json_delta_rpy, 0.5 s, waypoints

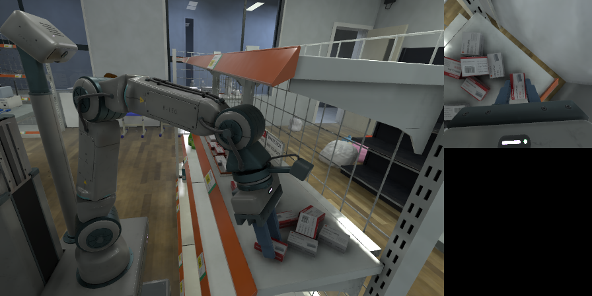R 460 -296 975, 28 -26 -92, -69 -73 0, 30. Base. Camera 290 -560 1280, 22 90 -38, 98 -21 5

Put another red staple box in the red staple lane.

{"arm": {"position": {"x": 8.0, "y": 62.6, "z": 34.1}, "rotation": {"roll": 1.7, "pitch": -8.0, "yaw": -5.3}, "grip": 0.18}}
